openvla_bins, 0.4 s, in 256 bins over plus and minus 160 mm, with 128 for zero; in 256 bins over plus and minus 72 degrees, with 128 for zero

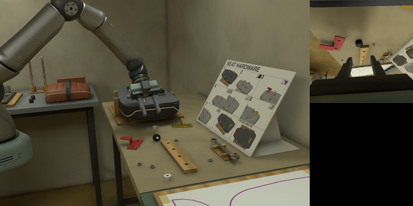R -13 33 1150, 31 87 -39, 93 -19 32, 46. Base. Camera 418, -4 -97 -25

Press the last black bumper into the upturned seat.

135 164 118 121 125 131 107 128 128 128
